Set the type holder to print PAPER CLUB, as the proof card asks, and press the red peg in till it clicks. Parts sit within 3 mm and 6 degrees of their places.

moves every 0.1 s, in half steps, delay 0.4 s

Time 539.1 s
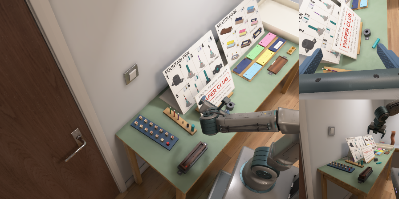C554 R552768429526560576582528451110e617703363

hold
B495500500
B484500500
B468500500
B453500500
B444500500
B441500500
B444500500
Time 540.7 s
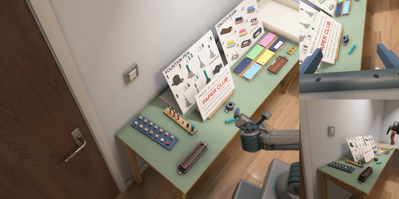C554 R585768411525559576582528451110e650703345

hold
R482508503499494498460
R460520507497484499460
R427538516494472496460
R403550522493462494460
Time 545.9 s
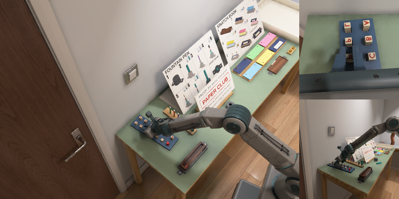C554 R464839443446573542561500579013e566747397

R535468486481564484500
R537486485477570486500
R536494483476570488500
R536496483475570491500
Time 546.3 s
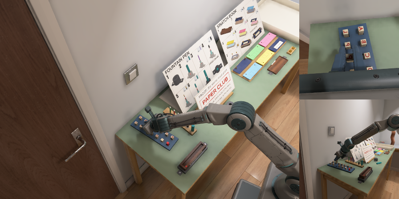C554 R467829443454577545571501571014e569743398

R537500485474570493500
R537502485473570498500
R537502485475570501500
R537502485476570505500
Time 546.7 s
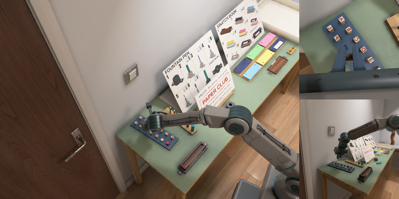C554 R474824439483587546595501532013e565745394

R537500485479570506500e508504520
R537500485481572507500
R536502483484572509500
R538502483487572512500
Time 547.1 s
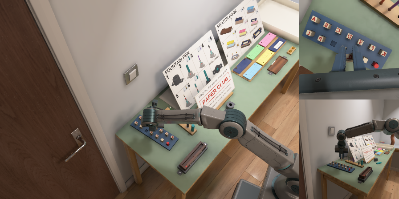C554 R481824436505595532599501483013e562751394

R538500483490572513500
R539498484492572512500
R536500483493572509500
R536500483496572506500
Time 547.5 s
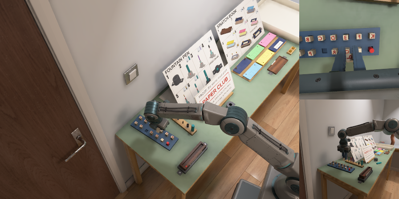C554 R488824433511598514578500437013e564750397

R536500483498574505500
R536500483498574501500
R538500483499574498500
R539500484497572493500
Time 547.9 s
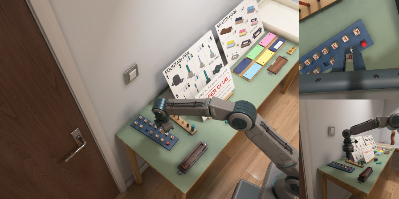C554 R496824429508600504538500407013e571741398

R538498483494572491500
R536500483492572490500
R538500483489572489500
R538500483485572489500
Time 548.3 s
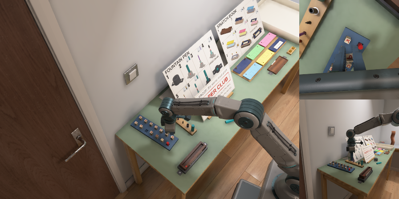C554 R503824426508600498486500401013e575734395

R536500483484572491500
R536500483480570493500
R536500483478570494500
R536500483475568497500
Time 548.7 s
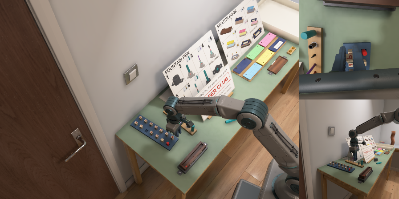C554 R511824422511599488439498420013e577731393

R536500483475568501500
R536500483474568504500
R536500483473568507500
R535500484474568510500
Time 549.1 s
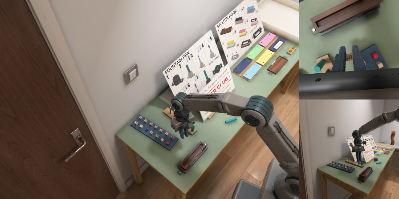C554 R518824419507595470408494460013e582728394

R535500484475568514500
R533498485477566518500
R531498486478560520500
R525500488483548516500
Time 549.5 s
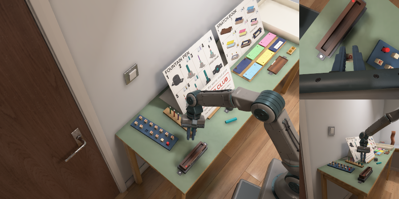C554 R525824415487588455401489509013e591723396

R519500493489534511500
R509500496496518506500
R504500499
hold
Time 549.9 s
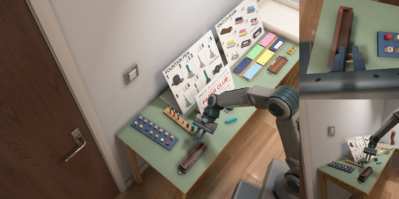C554 R532824412455577454417484554013e603716395

hold
R501508497e504506511
R503518497499498503500e502508516
R508526493e499510518
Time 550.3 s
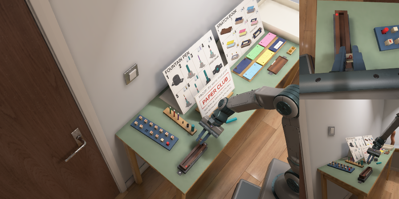C554 R535824411444572459428483568013e608714395

R512530491
R510526494
R505520496
R503512497
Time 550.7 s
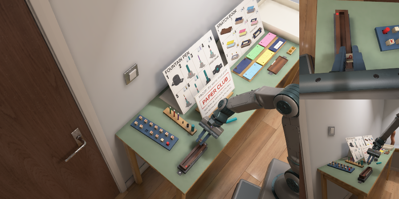C554 R535825411444572458428483567013e608715396

R505506496499500498500
R503506497496500495500
R500508500493500492500
R497506503488500487500
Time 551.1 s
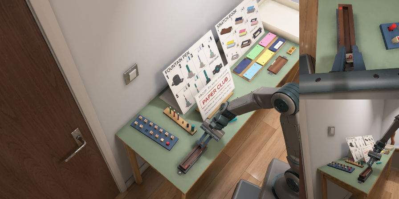C554 R536831410444571458428483567013e607717399

R497504503487500484500
R497504503488500486500
R497504503491500488500
R502504506
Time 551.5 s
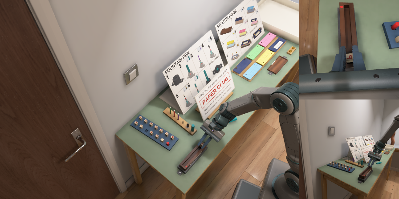C554 R537832409446572456427486567013e606718400

R504506505497500499500
R503506503
R501506502
hold
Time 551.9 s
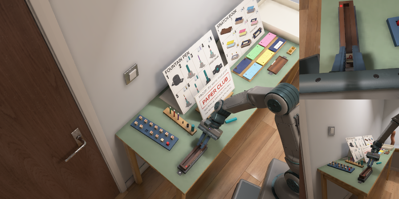C554 R536833410453573450427499568013e603720401

hold
R498504501502500499510
hold
R499502498500500500500
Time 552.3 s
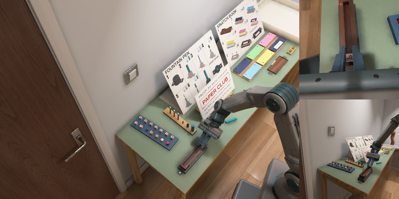C554 R537834410453572449427500568013e602721402

hold
R500490500
R500474500
R478462511500512500500
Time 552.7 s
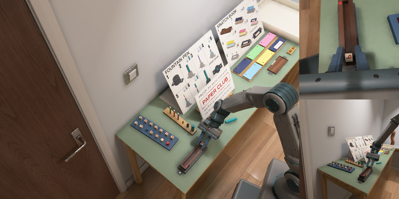C554 R537834410453573449427500568023e602721402

R443462529500530500500
R406474550500550500500
R382490565500564500500
R371502571502570499500
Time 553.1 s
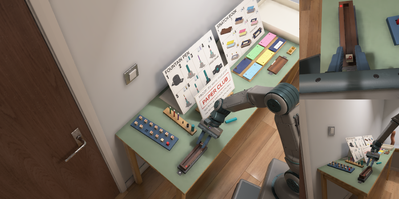C554 R537831410453572450427500568023e603720401

R369506576503570497500
R371506577503568492500
R375506580503568490500
R376508582503568490500
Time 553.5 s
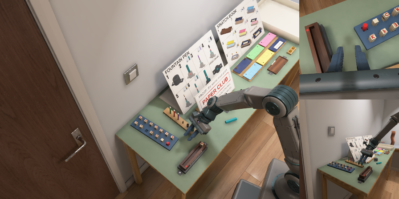C554 R517827421439573469456501590023e600720399

R378510583502572495500
R386512580503572501500
R398514573506570509500
R421510560506560510500
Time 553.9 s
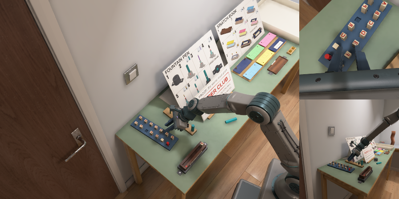C554 R492828437436577499501502600023e586726396

R444508542508544510500
R467502526507526508500
hold
hold
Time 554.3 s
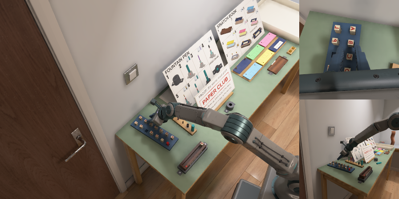C554 R470831452443577529547501588023e563742383

hold
hold
R487510510
R473518519
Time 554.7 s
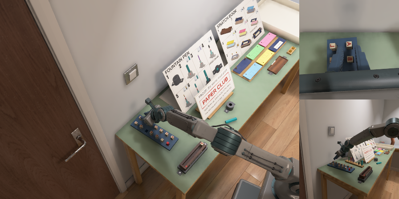C554 R464832456446574540560501580023e553752376

R462528528497500499500
R458530530
R471532520500498500500
R488534509
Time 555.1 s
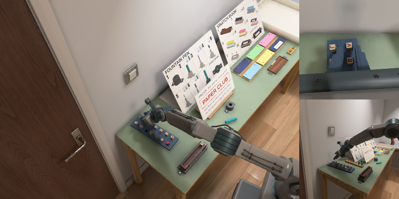C554 R463833457445573540560501580023e553754376

R498520501
R500512500
R500504500
hold
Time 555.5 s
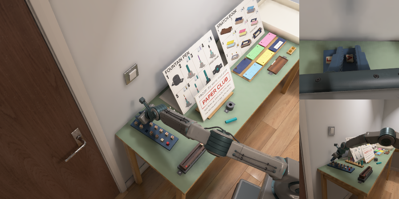C554 R456840462446574539560501580023e549767381

hold
R500500500500500500477
hold
hold
hold
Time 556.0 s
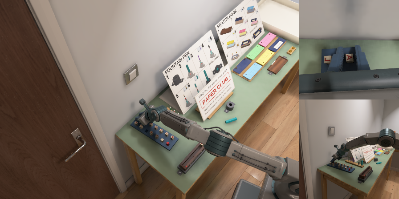C554 R456842462445574540560501580023e548768382

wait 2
R500490500
R500478500
R502462499
R504454499497498499500
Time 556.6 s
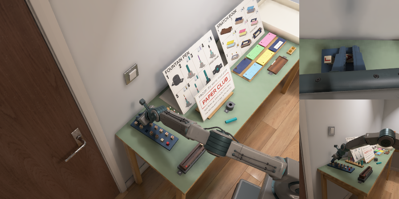C554 R456842462445574540560501580013e548768382

R517442489492492490500
R534436478487482479500
R558448462482470466500
R573472451478462455500
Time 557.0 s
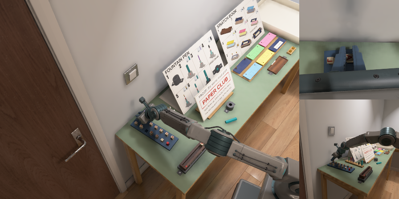C554 R456837462445574539560501580013e549766382

R581492444478458451500
R584500441482454449500
R591502436487450451500
R599502435492446454500
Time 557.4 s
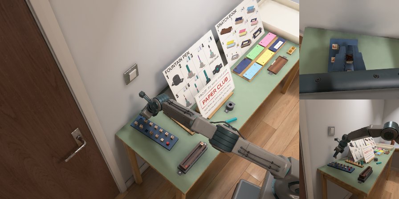C554 R464826456454585524547500588013e553758382

R607502427497442467500
R610502424500440483500
R608502425500440504500
R603502429498440522500
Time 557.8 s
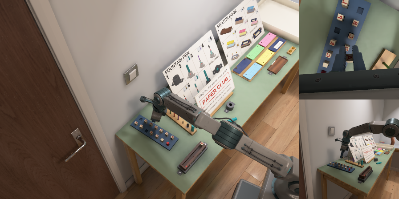C554 R481825444480598504516500599013e555752383

R595502432495444536500
R589502437491448542500
R580502442486452546500e604440540
R575502446482454546500
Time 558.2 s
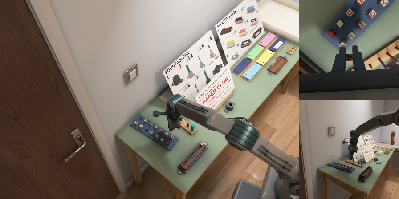C554 R502826430486599498474499597013e564735373

R567500452479458545500
R556500458480462540500
R541500468482472531500
R526498479487480520500
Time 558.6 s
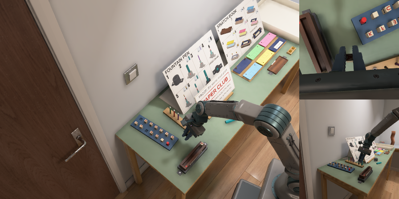C554 R520826417460590482444491582013e587717377

R513498488492490512500
hold
hold
hold
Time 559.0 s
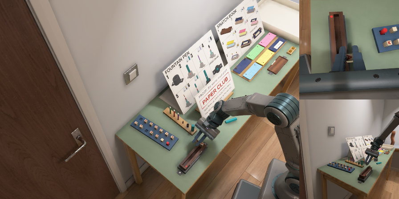C554 R531825409445574461430484569013e598715386

R510518494499498498500
R516532487501498497500
R515532490
R507520495
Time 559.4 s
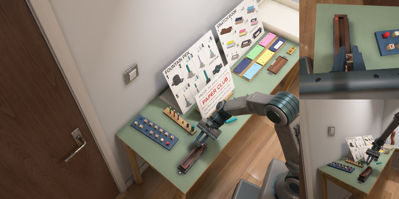C554 R531825408443571458428482567013e598715388

R504512499
R503506497499500498500
R503504497496500495500
R500504500493500492500
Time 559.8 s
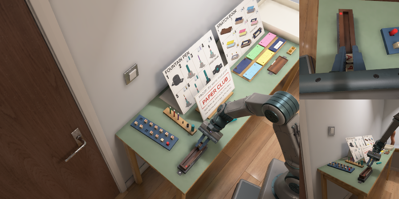C554 R534830407445572458427483567013e597716389

R497506503488500487500
R497506503488500486500
R497504503488500486500
R499504503491500488500
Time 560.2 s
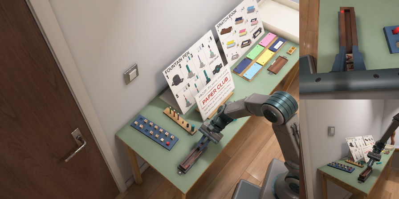C554 R534832406446572457427486567013e596717390

R502504506495500493500
R504506505497500499500
R504508505
R501506502
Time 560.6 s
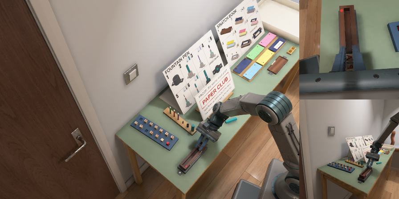C554 R534833407453573451426498568013e593720391

hold
hold
R500504500500500500510
hold
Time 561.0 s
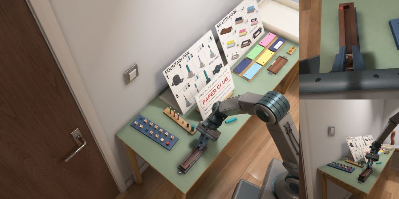C554 R534834408454573449426501567013e592721393

hold
hold
R500490500
R500472500
R480462510500512500500
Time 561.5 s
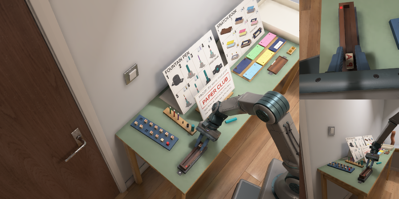C554 R534834408454573449426501568023e591721393

R446466526502530499500
R410480545502550499500
R387494556500562500500
R375506565500570500500
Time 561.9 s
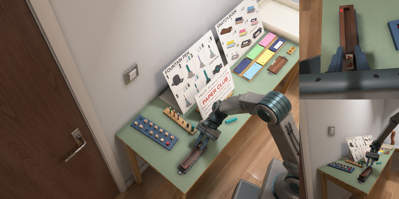C554 R534831408454573449427501568023e592720392

R371510566500572500500
R371510565500574500500
R373510566503574501500
R375510565503572501500
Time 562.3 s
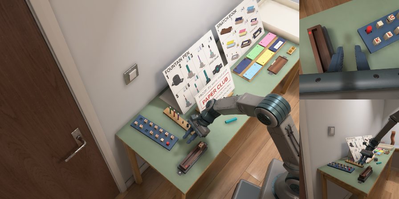C554 R516828417440573468455501589023e591720389

R383510562503570501500e416556458
R388510560501566502500e398574427
R396508552501558502500e388594403
R406504546503552501500e392614397
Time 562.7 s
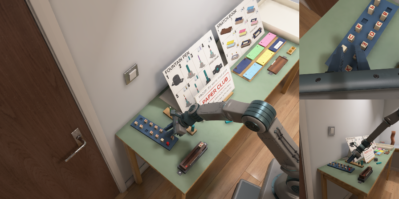C554 R490830431433574501503501600023e580726387

R425500534503542501500e419608421
R446498522503530501500e448586450
R473498513503516501500
hold
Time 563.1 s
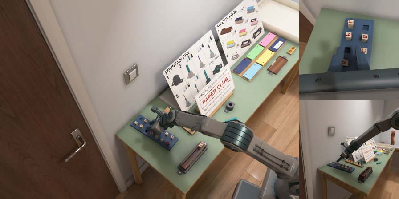C554 R469833442440575528545502589023e561740375

R499500503
hold
R498504501
R492520507
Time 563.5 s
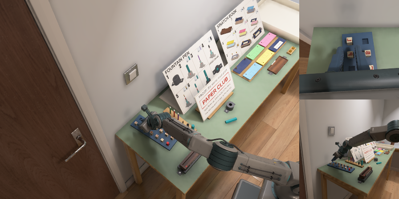C554 R459833446446574539560501580023e548758363

R484538513
R486546512
R493538505
R499522498
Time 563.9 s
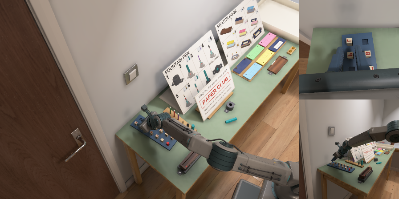C554 R459833446446574540560501580023e548758363

R502512499
R501504502
hold
hold
